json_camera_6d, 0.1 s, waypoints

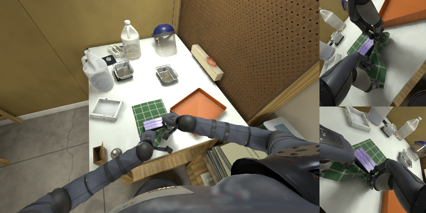R 45 119 732, 0 57 82, -58 -67 47, 0, tips 21 50 120, 24 61 127, 4 45 121, -12 48 122, -27 50 109. L -43 205 729, 0 58 82, -5 81 -58, 40, tips 15 -19 124, 21 -74 125, 4 -75 125, -13 -75 122, -28 -77 110. Base. Head -15 55. Camera 1602, 0 -57 -82
{"right": {"position": [0.045, 0.119, 0.732], "rotation": [-0.818, 0.473, -0.329, -0.576, -0.671, 0.468], "gripper": 0.000, "thumb": [0.021, 0.050, 0.120], "index": [0.024, 0.061, 0.127], "middle": [0.004, 0.045, 0.121], "ring": [-0.012, 0.048, 0.122], "little": [-0.027, 0.050, 0.109]}, "left": {"position": [-0.043, 0.205, 0.729], "rotation": [0.999, 0.040, -0.027, -0.048, 0.815, -0.578], "gripper": 0.040, "thumb": [0.015, -0.019, 0.124], "index": [0.021, -0.074, 0.125], "middle": [0.004, -0.075, 0.125], "ring": [-0.013, -0.075, 0.122], "little": [-0.028, -0.077, 0.110]}, "base": [0.000, 0.000, 0.000], "head": [-0.261, 0.960]}

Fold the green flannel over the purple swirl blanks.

{"right": {"position": [0.045, 0.119, 0.732], "rotation": [-0.813, 0.477, -0.333, -0.582, -0.668, 0.464], "gripper": 0.000, "thumb": [0.019, 0.071, 0.108], "index": [0.019, 0.036, 0.116], "middle": [0.004, 0.045, 0.120], "ring": [-0.012, 0.048, 0.122], "little": [-0.027, 0.050, 0.109]}, "left": {"position": [-0.043, 0.212, 0.738], "rotation": [0.998, 0.051, -0.035, -0.062, 0.816, -0.575], "gripper": 0.040, "thumb": [0.015, -0.019, 0.124], "index": [0.021, -0.074, 0.125], "middle": [0.004, -0.075, 0.125], "ring": [-0.013, -0.075, 0.122], "little": [-0.028, -0.077, 0.110]}, "base": [-0.001, 0.000, 0.001], "head": [-0.267, 0.959]}
